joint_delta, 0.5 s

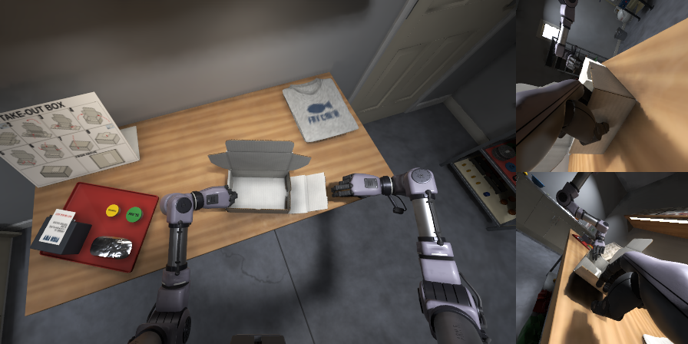R joints 6 37 86 104 -90 -90, 411 -302 89, 7 49 -87, 1 87 49, 25, tips 15 27 125, 22 67 126, 5 67 125, -11 40 65, -27 38 59. L joints -7 0 110 52 -80 -105, 419 117 40, 50 -23 -83, 14 97 -19, 3, tips 14 -39 122, 21 -58 124, 5 -57 125, -12 -44 56, -28 -40 51. Torso joints 601. Base. Head 0 69. Camera 217 0 808, 37 0 -93, 0 -100 0

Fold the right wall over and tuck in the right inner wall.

R525481433485461483500t500500500i500500500m500500500r500500499l500501500 L496498478496508486497t506471486i499514494m500516492r500501501l500500501 T499 B500500500 E501500
